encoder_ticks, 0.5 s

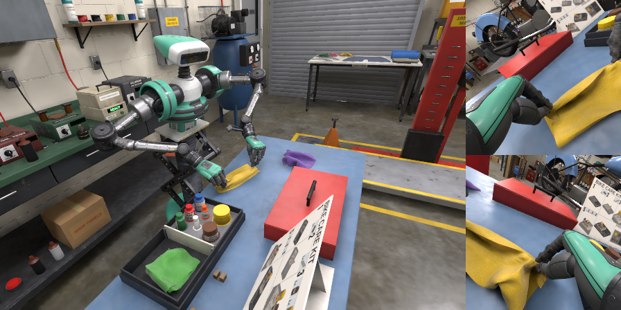R joints -9 78 -3 125 30 -36 65, 494 -293 37, 28 21 -94, 96 -7 27, 0, tips 14 38 126, 22 50 126, 7 50 125, -10 43 56, -22 42 51. L joints 105 22 -118 104 25 -41 107, 527 -88 41, 16 -31 -94, -90 34 -26, 0, tips 15 -43 124, 24 -46 124, 6 -43 123, -10 -42 56, -22 -42 51. Torso joints 226. Base. Camera 1037 -955 663, -51 70 -49, 82 56 -5
1951,2936,2010,3473,2391,1641,2790,0,14,38,126,22,50,126,7,50,125,-10,43,56,-22,42,51,3239,2299,702,3233,2332,1586,3260,0,15,-43,124,24,-46,124,6,-43,123,-10,-42,56,-22,-42,51,226,0,0,2048

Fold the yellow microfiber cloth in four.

1948,2937,2012,3474,2392,1640,2790,0,18,71,111,19,35,119,5,37,118,-10,43,56,-21,42,51,3244,2301,704,3236,2341,1586,3255,0,16,-39,122,24,-56,125,7,-56,125,-10,-41,61,-21,-40,55,226,0,0,2048
